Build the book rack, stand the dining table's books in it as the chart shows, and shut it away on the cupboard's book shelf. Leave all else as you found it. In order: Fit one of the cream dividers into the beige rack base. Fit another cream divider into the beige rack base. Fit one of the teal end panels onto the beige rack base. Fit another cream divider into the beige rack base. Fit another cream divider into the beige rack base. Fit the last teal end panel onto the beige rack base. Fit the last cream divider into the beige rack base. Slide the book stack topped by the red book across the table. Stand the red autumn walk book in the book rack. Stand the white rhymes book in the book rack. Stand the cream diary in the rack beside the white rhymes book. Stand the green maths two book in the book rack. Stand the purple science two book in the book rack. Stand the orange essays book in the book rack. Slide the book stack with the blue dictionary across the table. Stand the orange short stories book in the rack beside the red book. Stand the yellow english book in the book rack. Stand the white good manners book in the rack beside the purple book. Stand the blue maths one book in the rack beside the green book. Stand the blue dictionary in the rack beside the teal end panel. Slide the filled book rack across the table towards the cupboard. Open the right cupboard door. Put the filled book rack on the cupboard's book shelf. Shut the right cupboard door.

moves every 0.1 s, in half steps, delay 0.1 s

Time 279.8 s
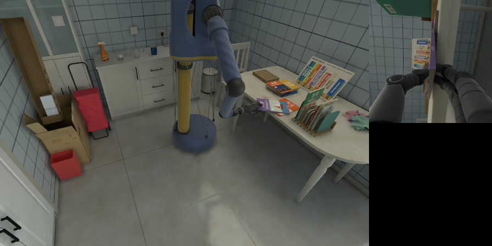C540 R668746606595501532499600500003t500488676i515513678m485513678e579652525

R508432498507500529500e461400439
R511412497509500537500
R514412499509498537500
R522414498509498537500
R528416495509498537500
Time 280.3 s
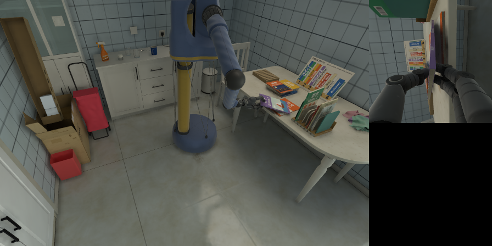C540 R670734605593518532479598505003t500488676i515513678m485513678e572630513

R532418493511498538500
R536420493511498538500
R540424490509500537500
R544426491509500537500
R550430489508498539500
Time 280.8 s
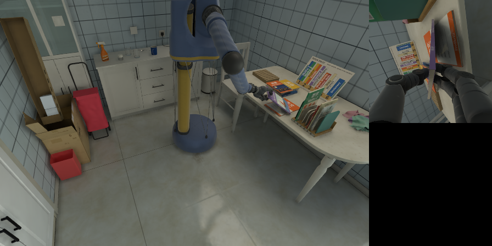C540 R680714604581547535446583513003t500488676i515513678m485513678e563602505

R555434488508498539500
R559438485508500539500
R562442484510500540500
R566446484511500538500
R569452484509500537500e575504510
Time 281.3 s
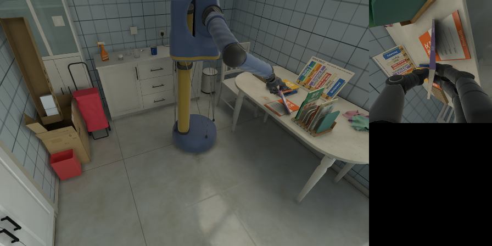C540 R692700601563567540423562518003t500487676i515513678m485513678e564593504

R571456485508500539500e593502514
R575456485508500539500e602504519
R579458482508500539500
R572460483509502537500
R535466478510508531500
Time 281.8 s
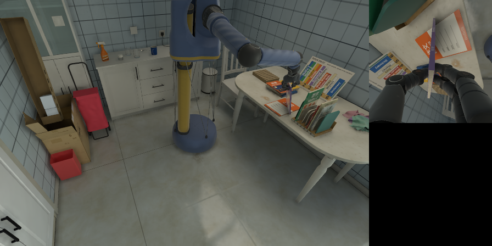C540 R711690596535581547406528521003t500487676i515513678m485513678e586594508

R490470469511516522500
R442478460511526513500
R411484454512534507500
R399488452513536505500
R401490451513536505500
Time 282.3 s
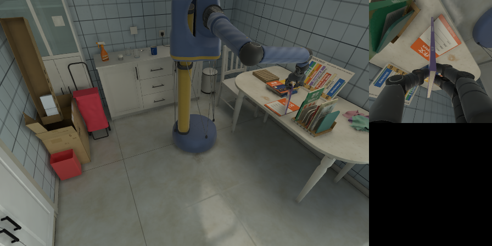C540 R709685588527583549407508537003t500487676i515513678m485513678e581591506

R411492445514534503500
R420494439512534502500
R429496423511532501500
R437498412509530500500
R446500405507530499500e408472508
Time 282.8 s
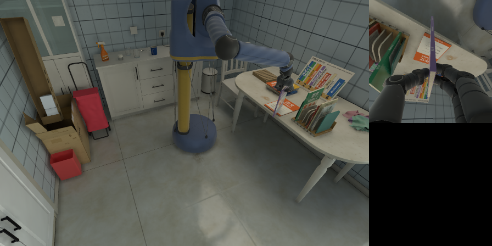C540 R685684570541579547426499567003t500487676i515513678m485513678e548582503

R452500402506530497500
R460500400506530497500
R468502397506528497500
R494500400505522496500
R518500400503518495500
